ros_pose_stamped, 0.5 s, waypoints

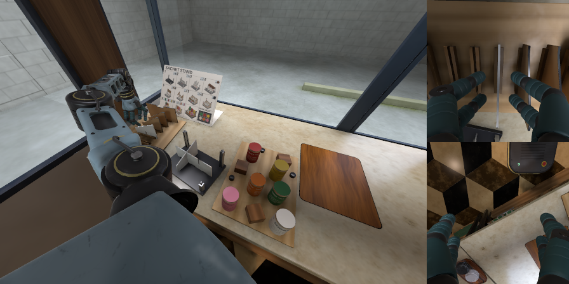R 342 -327 334, 0 0 -100, 0 100 0, 112, tips 19 -66 131, 19 66 131, -19 66 131, -19 -66 131. L 126 793 115, 0 -2 -100, 81 58 -1, 33, tips 19 25 131, 19 -25 131, -19 -24 131, -19 24 131. Base. Head 55 45. Camera 98 69 568, 40 58 -71, 82 -57 0
right_pose: {position: {x: 0.3425, y: -0.3270, z: 0.3341}, orientation: {x: 0.000, y: -1.000, z: 0.000, w: 0.000}}
right_gripper: {position: 0.1117}
right_thumb: {thumb_x: 0.0186, thumb_y: -0.0658, thumb_z: 0.1312}
right_index: {index_x: 0.0186, index_y: 0.0657, index_z: 0.1312}
right_middle: {middle_x: -0.0186, middle_y: 0.0657, middle_z: 0.1312}
right_ring: {ring_x: -0.0186, ring_y: -0.0657, ring_z: 0.1312}
left_pose: {position: {x: 0.1263, y: 0.7928, z: 0.1152}, orientation: {x: 0.456, y: 0.890, z: -0.008, w: 0.005}}
left_gripper: {position: 0.0333}
left_thumb: {thumb_x: 0.0190, thumb_y: 0.0249, thumb_z: 0.1305}
left_index: {index_x: 0.0186, index_y: -0.0246, index_z: 0.1311}
left_middle: {middle_x: -0.0186, middle_y: -0.0244, middle_z: 0.1309}
left_ring: {ring_x: -0.0186, ring_y: 0.0243, ring_z: 0.1309}
base: {forward: 0.0000, left: 0.0000, turn_left: 0.000}
head: {pan: 0.961, tilt: 0.786}

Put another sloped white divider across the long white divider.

right_pose: {position: {x: 0.3420, y: -0.3278, z: 0.3340}, orientation: {x: 0.000, y: -1.000, z: 0.000, w: 0.000}}
left_pose: {position: {x: 0.1249, y: 0.7982, z: 0.1110}, orientation: {x: 0.462, y: 0.887, z: -0.001, w: -0.004}}
left_gripper: {position: 0.0342}
left_index: {index_x: 0.0186, index_y: -0.0250, index_z: 0.1310}
left_middle: {middle_x: -0.0186, middle_y: -0.0253, middle_z: 0.1309}
left_ring: {ring_x: -0.0186, ring_y: 0.0254, ring_z: 0.1307}
base: {forward: 0.0003, left: 0.0000, turn_left: -0.001}
head: {pan: 0.954, tilt: 0.786}
